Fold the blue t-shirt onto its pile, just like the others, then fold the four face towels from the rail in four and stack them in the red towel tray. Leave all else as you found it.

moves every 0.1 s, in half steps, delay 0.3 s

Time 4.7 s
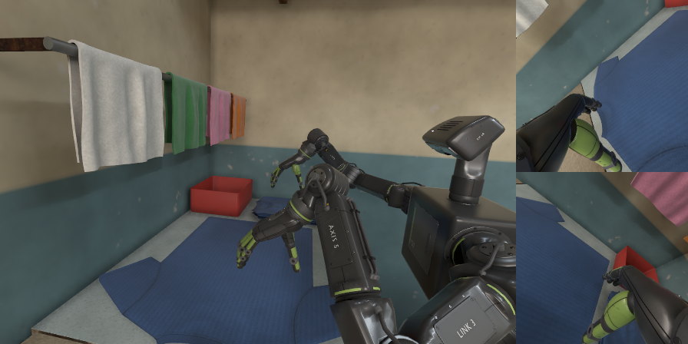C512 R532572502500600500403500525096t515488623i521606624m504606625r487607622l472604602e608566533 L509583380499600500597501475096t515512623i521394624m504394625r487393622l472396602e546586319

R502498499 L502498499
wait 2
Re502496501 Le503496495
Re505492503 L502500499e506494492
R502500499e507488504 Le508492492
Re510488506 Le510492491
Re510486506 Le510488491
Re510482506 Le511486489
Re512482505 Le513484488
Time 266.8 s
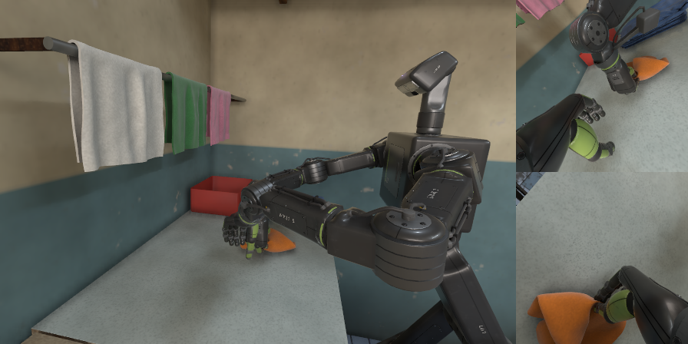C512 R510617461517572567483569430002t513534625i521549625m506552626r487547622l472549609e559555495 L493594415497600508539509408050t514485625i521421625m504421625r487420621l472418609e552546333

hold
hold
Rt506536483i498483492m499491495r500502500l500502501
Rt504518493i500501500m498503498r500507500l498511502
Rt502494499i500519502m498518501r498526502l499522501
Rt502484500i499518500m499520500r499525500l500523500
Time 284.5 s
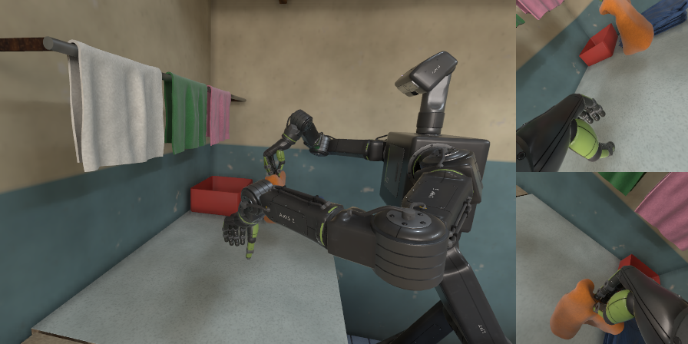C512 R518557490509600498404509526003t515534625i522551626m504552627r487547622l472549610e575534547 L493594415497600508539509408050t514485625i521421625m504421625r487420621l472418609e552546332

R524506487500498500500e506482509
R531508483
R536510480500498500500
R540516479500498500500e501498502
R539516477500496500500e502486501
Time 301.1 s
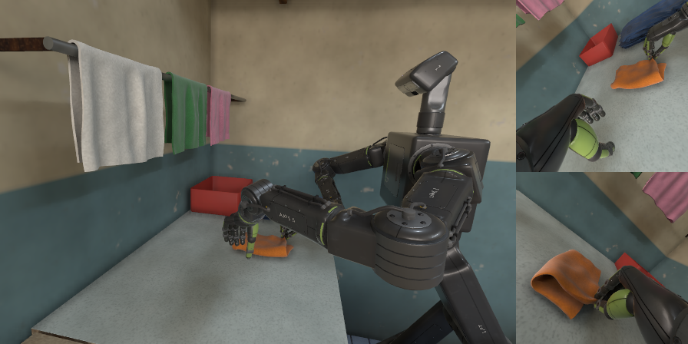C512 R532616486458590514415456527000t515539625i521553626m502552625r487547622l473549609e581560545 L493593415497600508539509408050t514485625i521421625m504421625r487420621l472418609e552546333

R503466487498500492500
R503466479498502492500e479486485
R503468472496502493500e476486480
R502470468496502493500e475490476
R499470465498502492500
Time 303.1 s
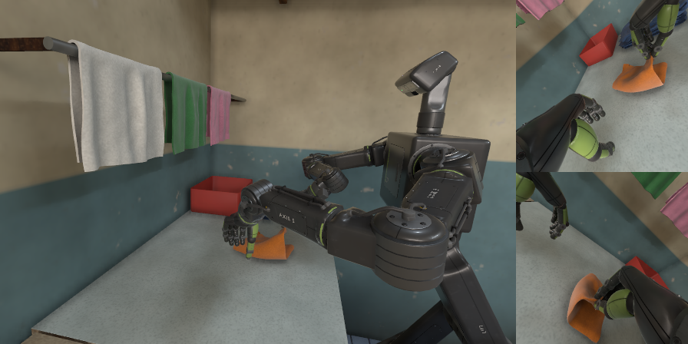C512 R527592455480598507408479534000t515540625i521553626m502551625r487547622l473549609e563553520 L493593415497600508539509408050t514485625i521421625m504421625r487420621l472418609e552546333

hold
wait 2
R499500490
R497502480501500502500
R495504472503502503500e489500468
R492508469e488496462
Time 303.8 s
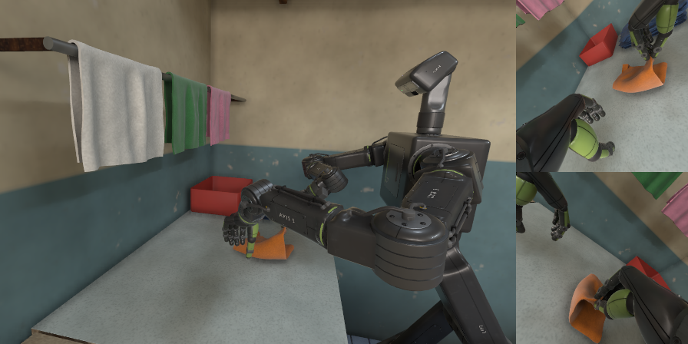C512 R527592455480598507408479534000t515540625i521553626m502551625r487547622l473549609e562554519 L493593415497600508539509408050t514485625i521421625m504421625r487420621l472418609e552546333

R493512473501504504500
R497518482501504504500
R503526495502502506500
R505528505503500510500
R508530514505500511500
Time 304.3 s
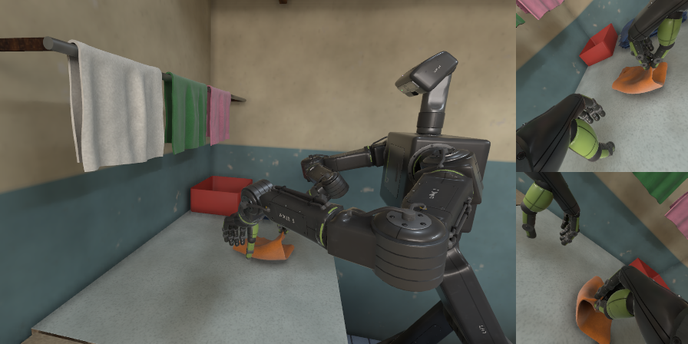C512 R525595447478597509410476536000t515540625i521553626m502551625r487547622l473549609e560555510 L493594415497600508539509408050t514485625i521421625m504421625r487420621l472418609e552546333

R511528520505502509500
R513520525503502510500
R514514529502502508500
R516512535504502507500
R516510537504504507500e506500523
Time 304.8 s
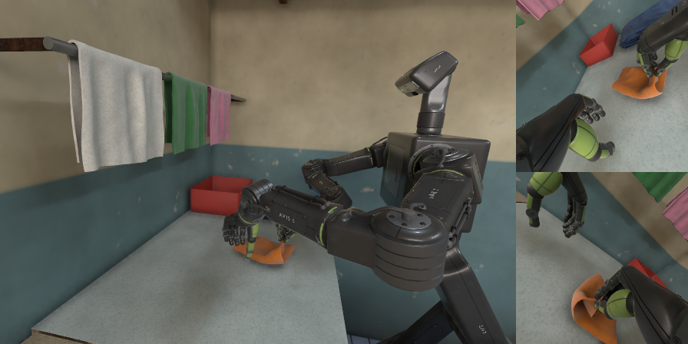C512 R526603450470595512412468536000t515540625i521553626m502551625r487547622l473549609e562559512 L493593415497600508539509408050t514485625i521421625m504421625r487420621l472418609e552546333

R517510539504504507500e506498523
R516510537502502508500
R516512537502502506500
R516512535503502505500
R515514533503500505500
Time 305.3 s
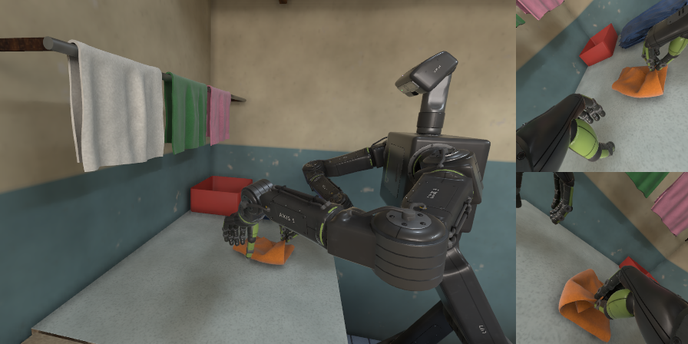C512 R529607459464592516416461537000t515540625i521553626m502551625r487547622l473549609e565560519 L493593415497600508539509408050t514485625i521421625m504421625r487420621l472418609e552546333

R515514531503500505500
R514514529502500506500
R513514525502500506500e507500517
R511510520
R509506516i498476489
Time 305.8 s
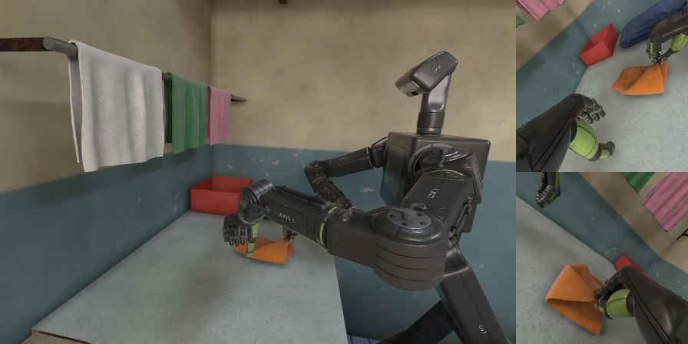C512 R532610468459589518418455536000t515540625i521553626m502551625r487547622l473549609e568562525 L493593415497600508539509408050t514485625i521421625m504421625r487420621l472418609e552546333

R505502509501500502500
R503500503
hold
hold
hold
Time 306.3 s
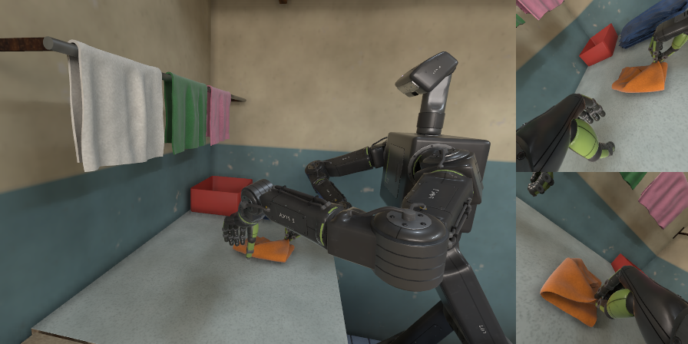C512 R534613472457588519419453535000t513547623i521554627m503547623r487547622l473549609e569562527 L493593415497600508539509408050t514485625i521421625m504421625r487420621l472418609e552546333

R508502500
R513506501
R515508500500502500500
R515508500
hold
hold
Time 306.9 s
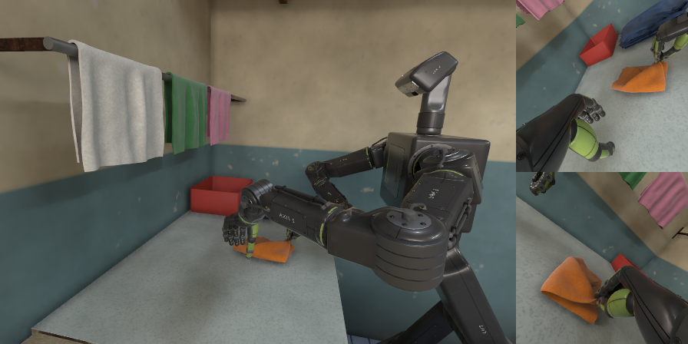C512 R536614472457588519419453536000t514547623i521554627m503547623r487547622l473549609e570563527 L493593415497600508539509408050t514485625i521421625m504421625r487420621l472418609e552546333

hold
Rt506531483
Rt505521489i498483493m501499499r500505500l498505501
Rt502499498i499500498m500511501r500510500l498514501
Rt501480502i500513500m499519503r500519501l499520500
Rt502476502i500515499m500514501r500520501l501518500
Rt503475502i500514498m501516501r500512499l501509499
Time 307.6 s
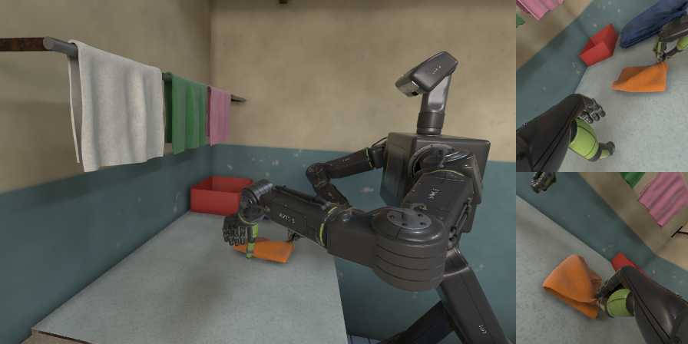C512 R537615472457588519420453536000t513546622i521555627m503550624r487551622l471554610e570564527 L493593415497600508539509408050t514485625i521421625m504421625r487420621l472418609e552546333

Rt501490500i500509497m502512499r500505499l501504499
Rt500499500m502510500
Rt500503500
Ri499498500m501503501
Ri499496501m500501501
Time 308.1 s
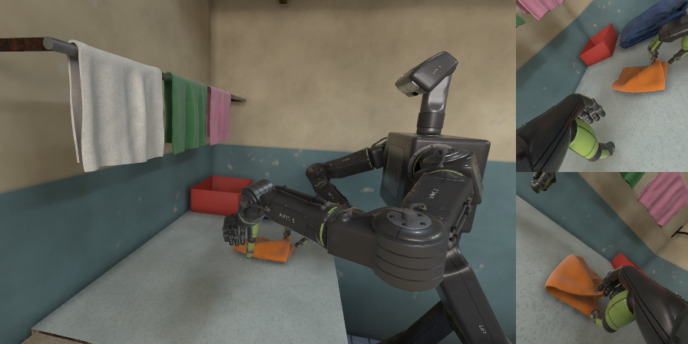C512 R537615472457588519420453536037t515522624i522575624m505572624r487569622l472571609e570564527 L493593415497600508539509408050t514485625i521421625m504421625r487420621l472418609e552546333

Ri499495501m500500501
Ri499494500m500499500
Ri499493500m500499500
hold
Ri499494500m500500501
hold
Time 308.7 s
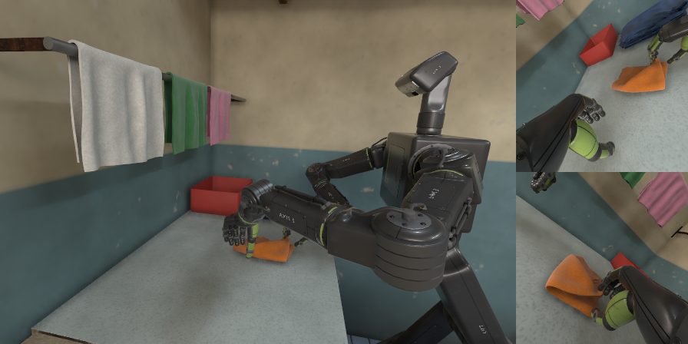C512 R537615472457588519420453536032t515524624i521572625m504571625r487570622l472572609e570564527 L493593415497600508539509408050t514485625i521421625m504421625r487420621l472418609e552546333

R508498490498498499500t500488500i499509500m500515501r500512500l500511500e518526506
R513494486498496499500t500487500i499513499m500519500l501511500e565586518
R515488500502500499500i498513499m500519500r500510500e586604520
R515486508i499507499m500512499r500504500l500504500e560568507
R512488497e523530494
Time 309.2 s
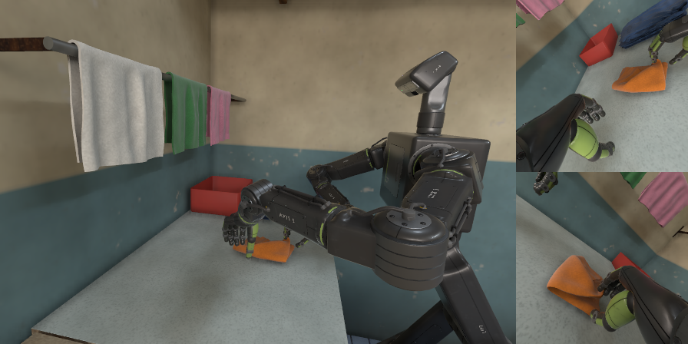C512 R538614470458589517418454536049t515516624i521579626m504580626r487579622l472580609e576572528 L493593415497600508539509408050t514485625i521421625m504421625r487420621l472418609e552546333

R504494484i499499500m501503500e506516484
R495496474i499497500m501500500e500514475
R490498470i499496500m501497500e496514468
R490500470i500496500m501496500e494514471
R489500476i500496500m501496500e500514475
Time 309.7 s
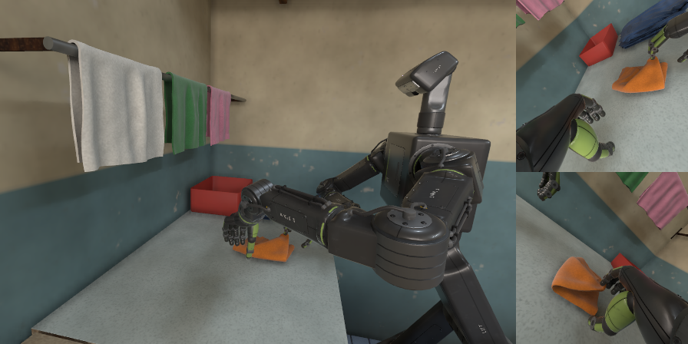C512 R539612467458589519419454536062t515511624i520587625m504590625r487582622l472584609e584583526 L493593415497600508539509408050t514485625i521421625m504421625r487420621l472418609e552546333

R491506484i500497500m501496500e506514482
R494516491i500497501m500497501e512516491
R495520495m500497501e515516494
R498518499e515516496
R498512501i499500500e512512499
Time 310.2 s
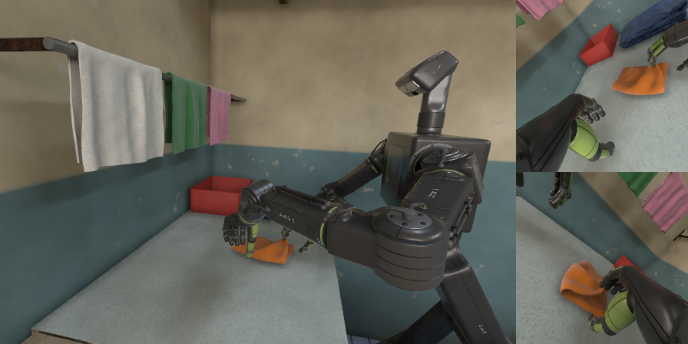C512 R536614461458589519419454536057t515511624i521581625m504584625r487582622l472584609e584587520 L493593415497600508539509408050t514485625i521421625m504421625r487420621l472418609e552546333

Ri499501500
Rm500499499
Ri500502500
hold
Ri500503500m501499500
R503500503499500496500
R503502503496500493500
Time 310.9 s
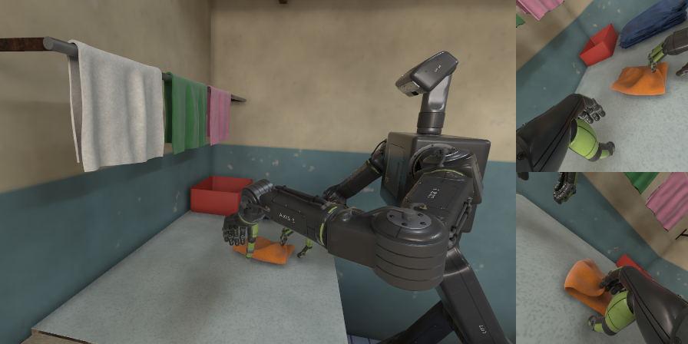C512 R535618461458589519419454536056t515511624i521581626m504583625r487582622l472584609e587590519 L493593415497600508539509408050t514485625i521421625m504421625r487420621l472418609e552546333

R502504506493500488500i500503499m501498500
R502504508491500484500
R505502509494500487500
R509500512496500493500
R514500513497500495500
R518498514
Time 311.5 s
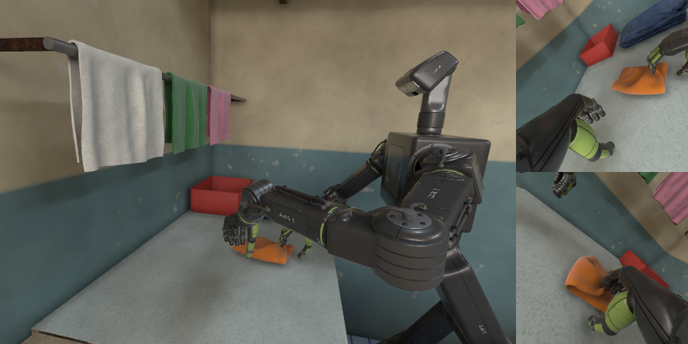C512 R535619462467593515415464538056t515511624i521582625m504583625r487582622l472584609e588590521 L493593415497600508539509408050t514485625i521421625m504421625r487420621l472418609e552546333

R519498516499500498500
R521498517499500498500i500501500
R518500514499500498500i500501501m500498499
R515500510
R510498506
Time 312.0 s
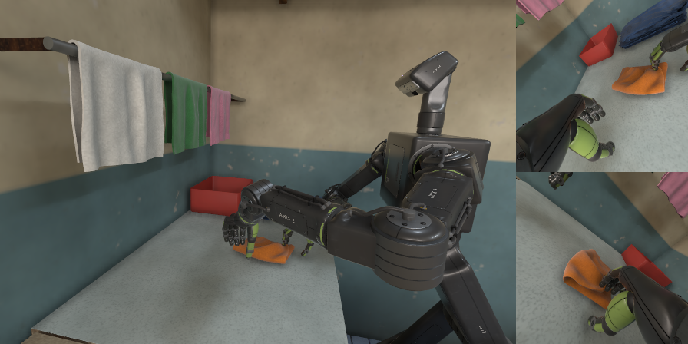C512 R539619465471595513413468538057t515511624i521583625m504582625r487582622l472584609e591590525 L493593415497600508539509408050t514485625i521421625m504421625r487420621l472418609e552546333

Ri499500500m500499500
hold
Ri499499500m500500501
Rt500496500i500503500m500505501r500504500l500504500
R502494501501500504500t500495501i500505500m500507501r500505500l500505500
R502486501502500508500t500496500i500505500m500507500
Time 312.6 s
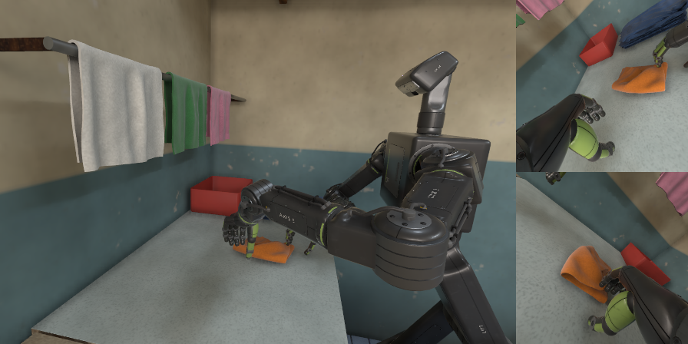C512 R541619467471595513413469538056t515511624i521583626m504581625r487582622l472584609e592590526 L493593415497600508539509408050t514485625i521421625m504421625r487420621l472418609e552546333

R504480501506500513500i499503500m500505500
R504476501507500517500
R502480499508500521500e506508492
R498486499510500520500i500499499m501501499e518518489
R492494494508498514500e519520487
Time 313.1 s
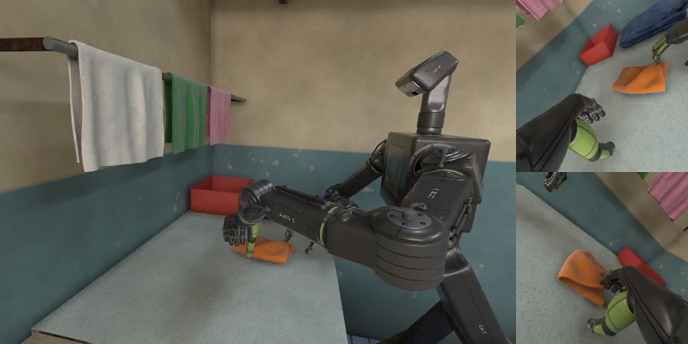C512 R541615467463592516416460537068t515507624i521590626m504589626r487587622l472589609e591590526 L493593415497600508539509408050t514485625i521421625m504421625r487420621l472418609e552546333

R485498490505496511500i500498499e517518485
R477500485503496510500i500498500e516518481
R475502484502496508500m500500501e513518478
R480504487e512514482
R488508495501498504500m500499500e511510489
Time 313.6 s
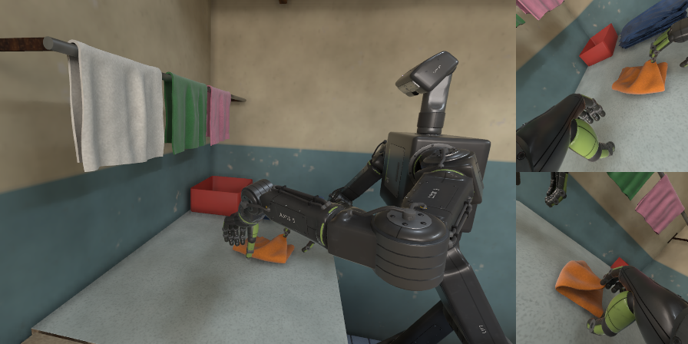C512 R537614465451585520422447533067t515507624i521588625m504589625r487587622l472589609e596595522 L493593415497600508539509408050t514485625i521421625m504421625r487420621l472418609e552546333

R494510500e509506495
R496512501m500499500
R500508500
hold
R502498501m500499500
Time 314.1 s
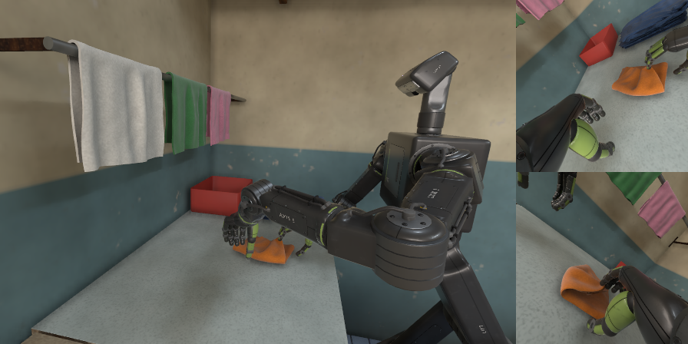C512 R533617463448583520423444531066t515507624i521587625m504588625r487587622l472589609e599597519 L493593415497600508539509408050t514485625i521421625m504421625r487420621l472418609e552546333

hold
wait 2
Re488494501
Re463476508
Re443458511
Re436450509
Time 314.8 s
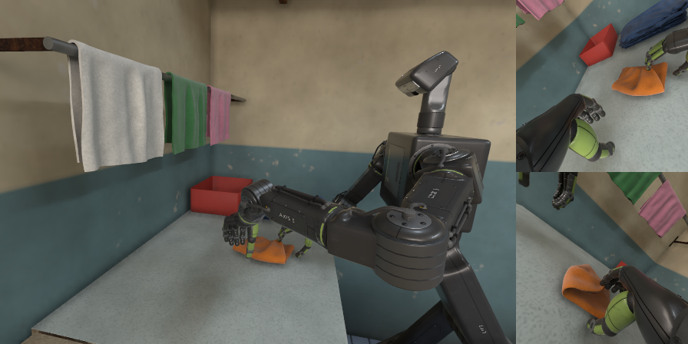C512 R533617463448583520423444531066t515507624i521587625m504588625r487587622l472589609e598597520 L493593415497600508539509408050t514485625i521421625m504421625r487420621l472418609e552546333

Re437448504
Re440446500
Re443444495
Re445444490
Re448442485
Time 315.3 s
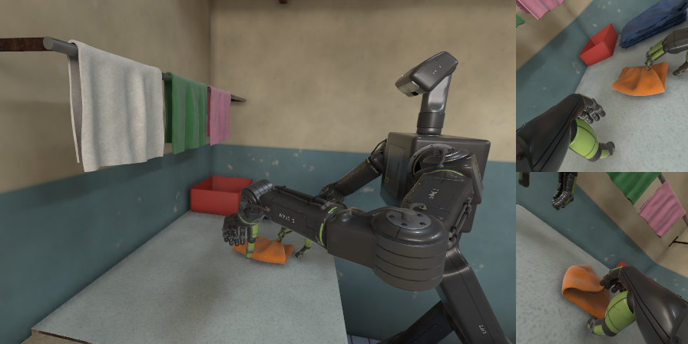C512 R533617463448583520423444531066t515507624i521587625m504588625r487587622l472589609e582584522 L493593415497600508539509408050t514485625i521421625m504421625r487420621l472418609e552546333

R501496502e456448483
Re476470488
hold
hold
hold
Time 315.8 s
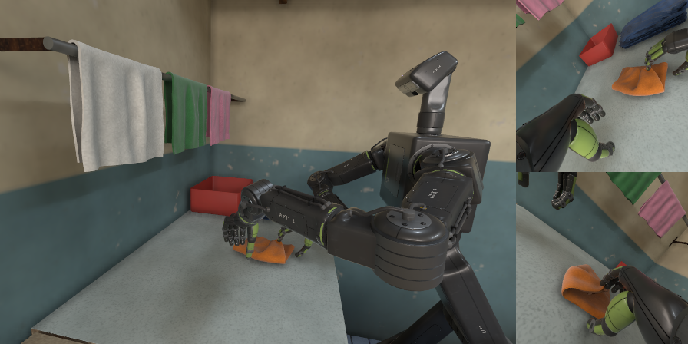C512 R533617463448583520423444531066t515507624i521587625m504588625r487587622l472589609e570571519 L493594415497600508539509408050t514485625i521421625m504421625r487420621l472418609e552546333

R505496503499500496500
R510492506496500493500e510506514
R513488511495498489500
R518488514494498487500
R520488513494498485500
R520490513493498481500
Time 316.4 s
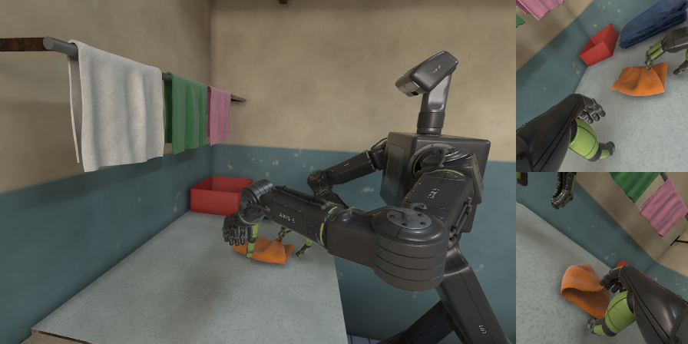C512 R534616463452586519421448532066t515507624i521587625m504588625r487587622l472589609e572571522 L493593415497600508539509408050t514485625i521421625m504421625r487420621l472418609e552546333

R523492515493498481500
R523494517493498483500
R523498517493498483500
R523502515494500485500
R522504513494500487500
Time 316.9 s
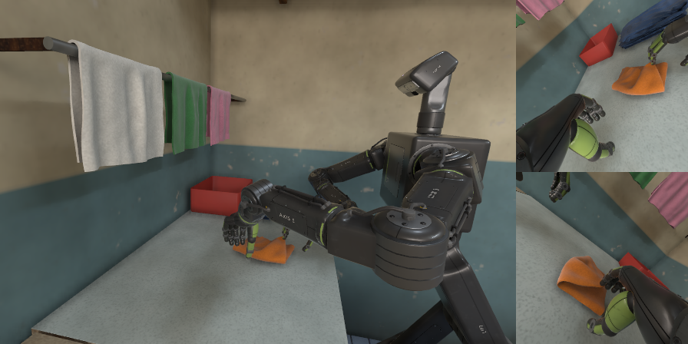C512 R540614467466593513413463533066t515507624i521587625m504587625r487587622l472589609e575570529 L493593415497600508539509408050t514485625i521421625m504421625r487420621l472418609e552546333

R520504511494500487500e507492519
R515504510497500490500
R511504510498500494500
R507502504499500496500
hold
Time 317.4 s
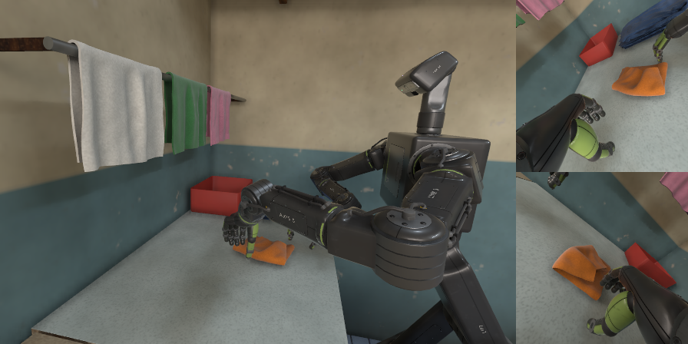C512 R545615470478597508409477534066t515507624i521587625m504587625r487587622l472589609e577568535 L493593415497600508539509408050t514485625i521421625m504421625r487420621l472418609e552546333

R502498501
hold
Ri500505500m500493500
Rm500489500
Ri500505500m500489500
Ri500504500m500491500
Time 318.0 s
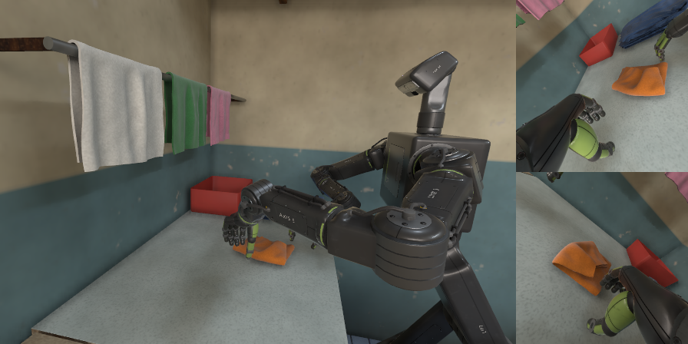C512 R546616471481598507408479534066t515507624i521588625m504586625r487587622l472589609e578569535 L493593415497600508539509408050t514485625i521421625m504421625r487420621l472418609e552546333

hold
Ri500503500
Ri500503500
Ri500503500
Ri500503500
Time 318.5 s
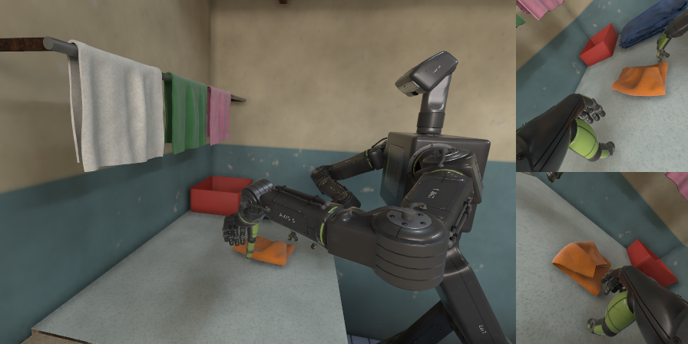C512 R546616471481598507408479534063t515507624i521597625m504572625r487587622l472589609e578569536 L493593415497600508539509408050t514485625i521421625m504421625r487420621l472418609e552546333

Ri500503500
Ri500503500
Ri500504500
Ri500504499
Rt500501500i500489501m500514500
R498494499501500502500i500482501
R495486495501500504500
R490480492502500508500
R485478490503500512500
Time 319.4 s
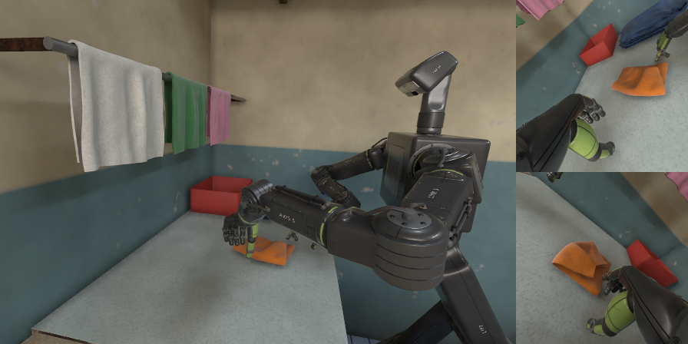C512 R546616471481598507408479534066t515507624i521596627m504580626r487587622l472589609e578568535 L493593415497600508539509408050t514485625i521421625m504421625r487420621l472418609e552546333

R480482487503500512500
R476488486503500512500
R472494481505500511500
R469498477505500511500
R469502475503500512500
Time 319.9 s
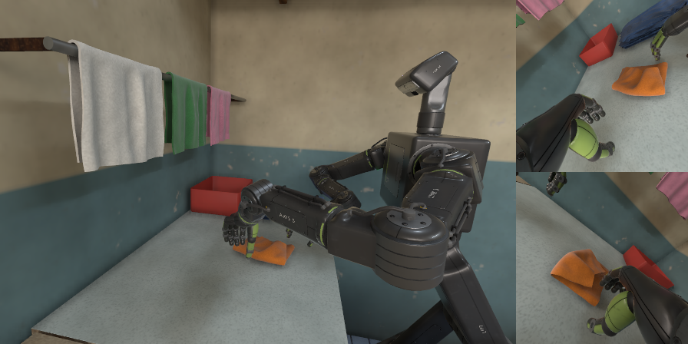C512 R541612468472596510410471533064t515507624i521586626m504586625r487587622l472589609e574568531 L493593415497600508539509408050t514485625i521421625m504421625r487420621l472418609e552546333

R469504477503500512500e484498471
R479506483503500510500
R485508492502500508500
R493518496
R498526499
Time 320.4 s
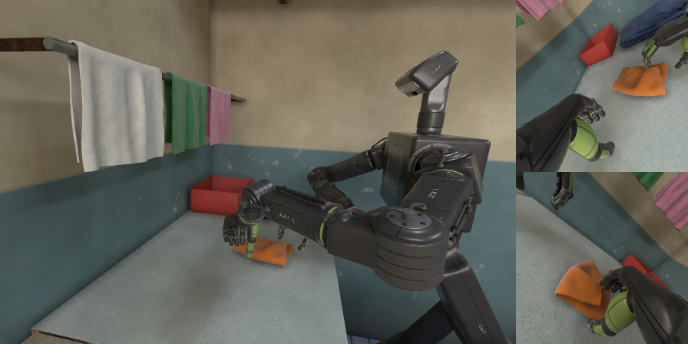C512 R532612462463592514414461532064t515507624i521586626m504586625r487587622l472589609e570568523 L493593415497600508539509408050t514485625i521421625m504421625r487420621l472418609e552546333

R500524500
R502518501
R502510501
hold
hold
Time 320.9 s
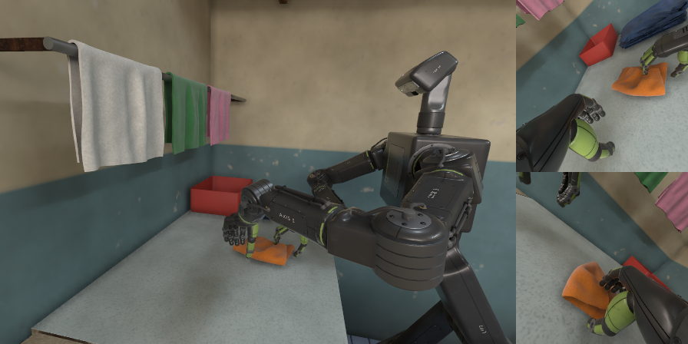C512 R530618460461591514415458532064t515507624i521586626m504586625r487587622l472589609e571571521 L493593415497600508539509408050t514485625i521421625m504421625r487420621l472418609e552546333

R503500503t500504500i500496500m500496500r500495500l500496500
R503500505499498498500
R506500509499498496500i500496500l500497500
R507500511499500496500t500504500i500499500r500495500l500496500
R507500511498500494500t500510500i500496500m500498500l500495500e501492510
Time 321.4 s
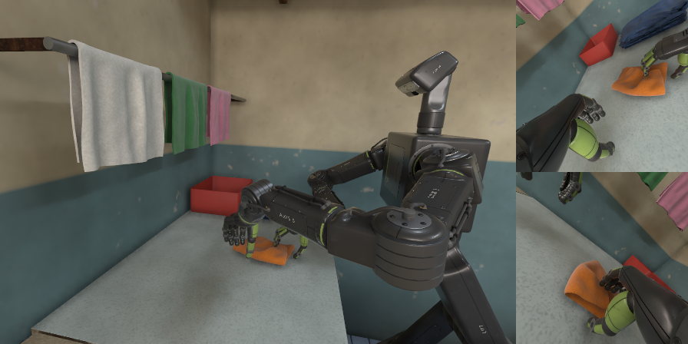C512 R530619461461591514414459531059t515510624i521584626m504583625r487584622l473585609e572571522 L493593415497600508539509408050t514485625i521421625m504421625r487420621l472418609e552546333

R509500512496500493500t499500500i500499500m500499500r500501500l500500499e501490512
R509500512496500493500t500497500i500499500l500503500
R507502511498500494500t500495500l500503500
R506500509499500496500
R506500507499500496500
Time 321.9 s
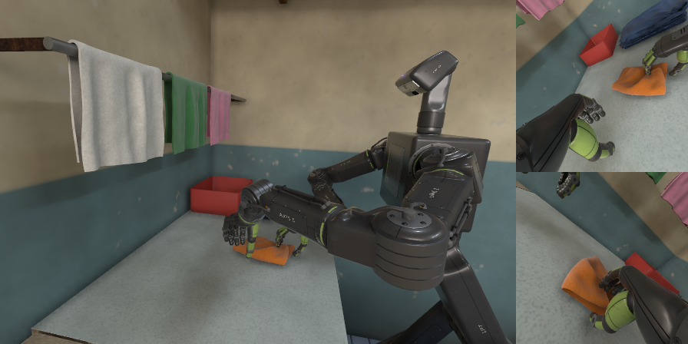C512 R532619463467594512412465532053t515514624i521582626m504581625r487582622l472584609e572569526 L493593415497600508539509408050t514485625i521421625m504421625r487420621l472418609e552546333

Ri499499499
hold
hold
R501500502t500505500i500495500m500495500r500495500l500495500
hold
R501500502t500505500i500495501m500495500r500495500l500495500
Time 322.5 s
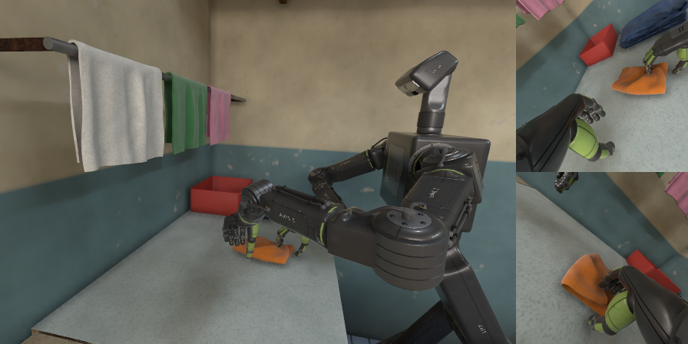C512 R533620464469594511411467532055t515512624i521582625m504581625r487582622l472584609e573569527 L493593415497600508539509408050t514485625i521421625m504421625r487420621l472418609e552546333

R501502502t500504500i500496501m500495500r500495500l500495500
Rt500504500i500495500m500495500r500495500l500495500
R500502500t500504500i500494500m500495500r500495500l500495500
Rt500504500i500494500m500495500r500494500l500495500
R500502500t500504500i500495500m500495500r500494500l500495500
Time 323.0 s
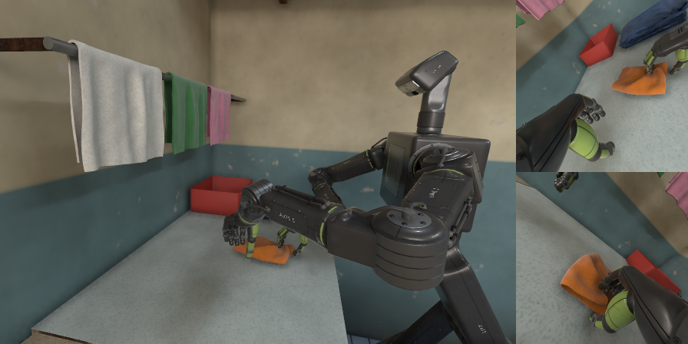C512 R532620465469594511411467532041t515519624i521577626m504573625r487574622l472576609e573569527 L493593415497600508539509408050t514485625i521421625m504421625r487420621l472418609e552546333

Rt500504500i500494500m500495500r500494500l500495500
R501502502t500504500i500493500m500494500r500494500l500495500
R501504502t500504500i500493500m500494500r500494500l500495500
Rt500504500i500493500m500494500r500494500l500495500
R501504502t500505500i501493499m500494499r500494500l500495500
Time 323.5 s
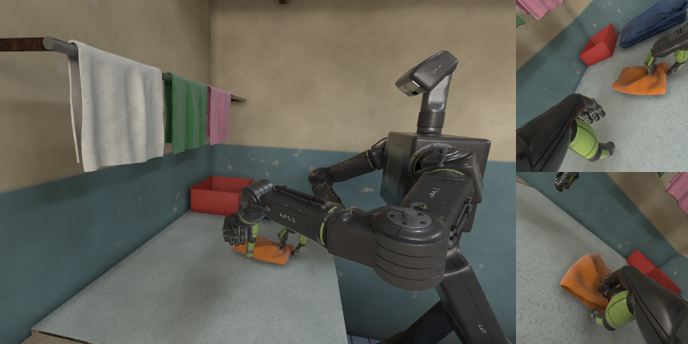C512 R532620464469594511411467532028t515524624i521569626m504566626r487565622l472568609e573569527 L493593415497600508539509408050t514485625i521421625m504421625r487420621l472418609e552546333

R500504500t500505500i501492499m500494499r500494500l500495500
R500506500t500505500i500492500m500494500r500494500l500494500
Rt500505500i500495500m500495500r500494500l500494500
R502504499t500506500i500494500m500494500r500494500l501494500
R502506499t500507499i500492499m500493499r500494500l501494500
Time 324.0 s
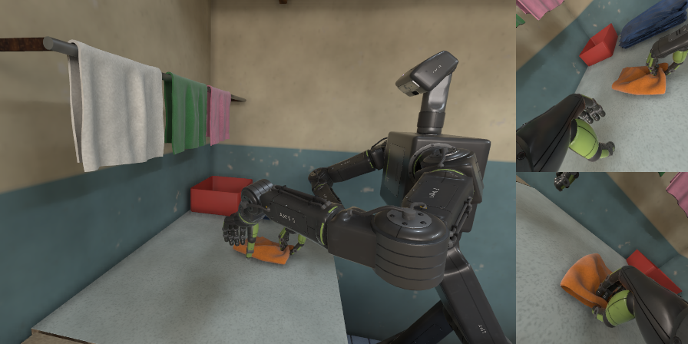C512 R531621465469594511411467532014t515530625i521560626m504559626r487556622l472560609e573570527 L493593415497600508539509408050t514485625i521421625m504421625r487420621l472418609e552546333

Rt500508499i500492499m500498498r500495499l500494500
Rt500505499i500494499m500496498
Rt501518494i499489496m500492497l500497500
Rt503531487i498483492m500488495
Rt505540481i498477489m501486494
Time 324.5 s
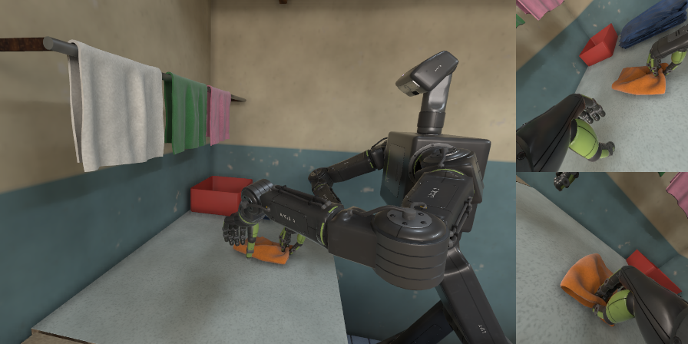C512 R531621465468594512411466532009t515532625i522556627m504557626r487548621l472550610e573570526 L493593415497600508539509408050t514485625i521421625m504421625r487420621l472418609e552546333

Rt505537481
hold
Rt505536481
Rm500487494
hold
R502504501
